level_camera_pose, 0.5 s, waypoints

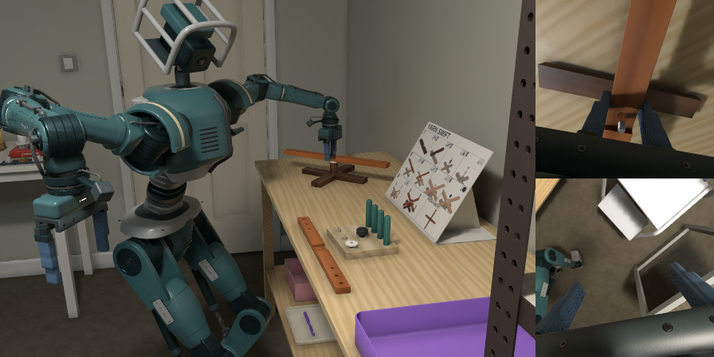R -322 384 794, 0 100 0, -36 0 -93, 110. L 231 574 2049, 1 100 0, 59 0 81, 36. Base. Camera 659, -1 31 95, 100 3 0
R420596449500600500464500407110 L558643762501600500559500581036 B500500500

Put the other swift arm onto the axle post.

L558644762501600500559500581058
